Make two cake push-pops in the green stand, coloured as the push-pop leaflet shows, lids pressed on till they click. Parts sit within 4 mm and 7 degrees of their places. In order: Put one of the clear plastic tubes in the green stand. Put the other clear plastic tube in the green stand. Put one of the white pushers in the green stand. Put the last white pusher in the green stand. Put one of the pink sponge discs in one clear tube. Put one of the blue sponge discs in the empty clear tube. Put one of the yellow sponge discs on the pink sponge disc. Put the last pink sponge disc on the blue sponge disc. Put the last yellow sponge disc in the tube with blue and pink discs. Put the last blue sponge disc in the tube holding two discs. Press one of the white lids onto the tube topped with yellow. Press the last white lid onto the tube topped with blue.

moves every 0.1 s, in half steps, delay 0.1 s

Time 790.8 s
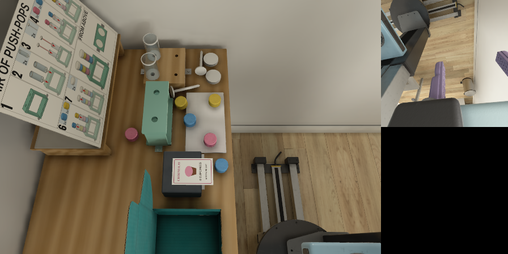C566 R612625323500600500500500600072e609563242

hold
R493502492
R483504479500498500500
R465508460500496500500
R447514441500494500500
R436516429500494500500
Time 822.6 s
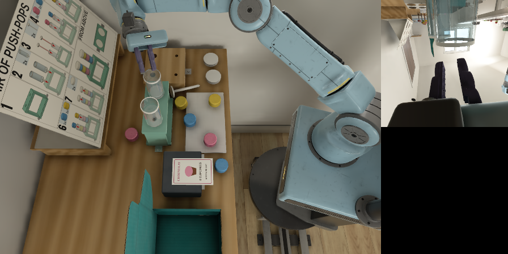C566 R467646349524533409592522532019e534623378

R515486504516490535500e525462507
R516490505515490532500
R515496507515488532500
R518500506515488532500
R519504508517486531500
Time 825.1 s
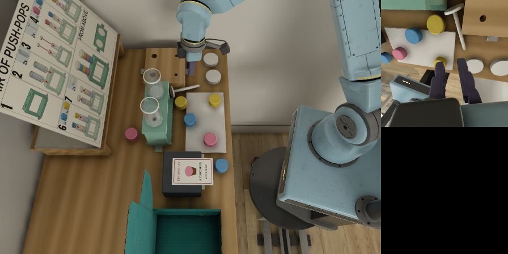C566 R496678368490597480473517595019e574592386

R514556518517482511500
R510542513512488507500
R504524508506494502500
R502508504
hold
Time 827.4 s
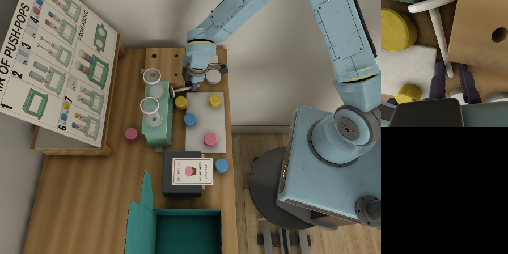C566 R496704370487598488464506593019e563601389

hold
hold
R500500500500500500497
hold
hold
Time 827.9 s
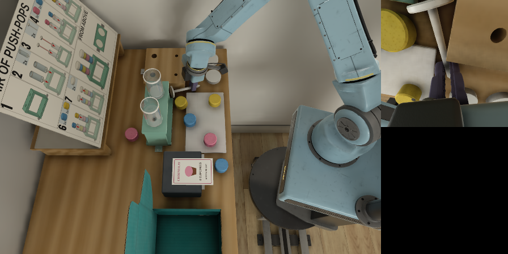C566 R496704370487598488464507593008e563601389

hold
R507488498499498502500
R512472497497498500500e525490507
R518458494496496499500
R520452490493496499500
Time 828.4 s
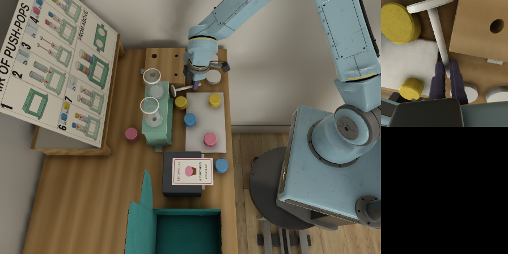C566 R498699370487598486463508592009e568598389

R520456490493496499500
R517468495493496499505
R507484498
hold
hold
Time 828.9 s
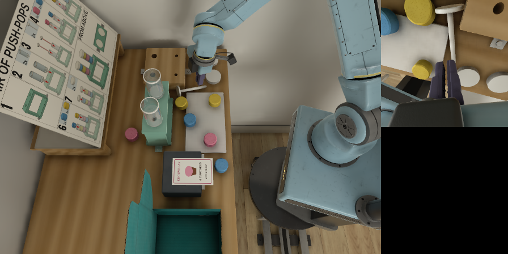C566 R501691368488598482460512591004e574595390

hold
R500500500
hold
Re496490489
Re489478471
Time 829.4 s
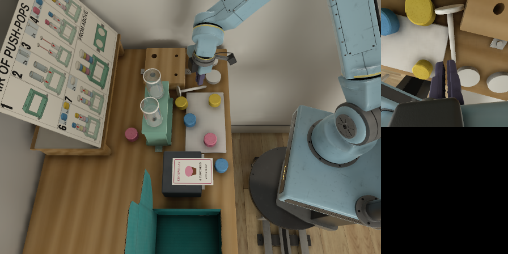C566 R501691368488597481460512591004e574594389

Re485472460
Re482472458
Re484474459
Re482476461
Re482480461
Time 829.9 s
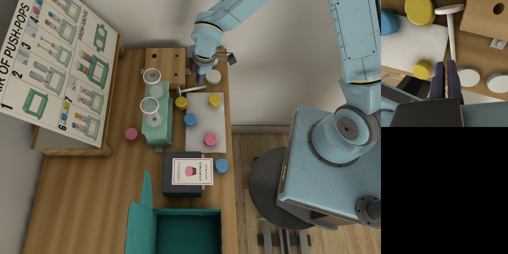C566 R501691368488597481460512591004e569588378

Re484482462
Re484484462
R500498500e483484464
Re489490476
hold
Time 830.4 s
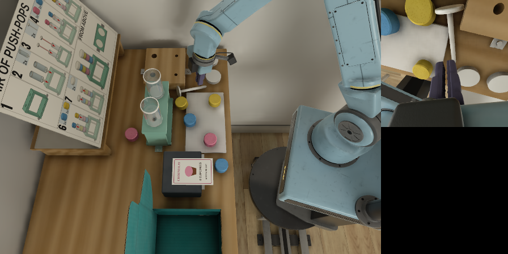C566 R501691368488597482460512591004e565584369

hold
hold
R496504499504502498515
R490506497509506495500
R481510495513510493500
R478514496517512491500
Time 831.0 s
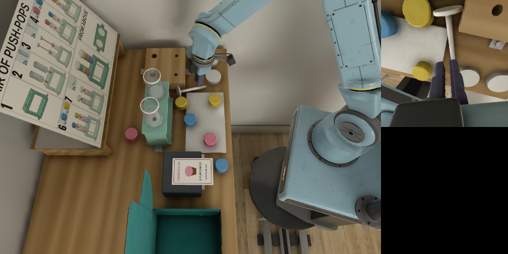C566 R500692368490598486463509593019e561584365

R482526496513508493500
R490534497508504496500
R496536499
R497534498
R497528500
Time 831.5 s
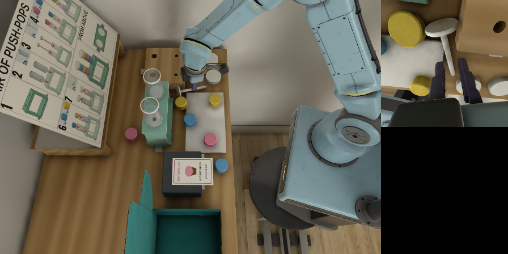C566 R496700367494600495469503595019e552588361

R498518506
hold
R499502502
R500500500500500500487
hold
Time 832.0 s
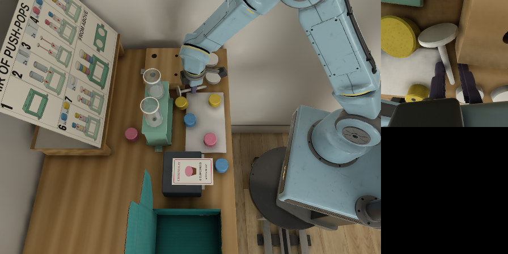C566 R496703368493600495469503595019e551589362

hold
hold
hold
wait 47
R499500502500500500511
hold
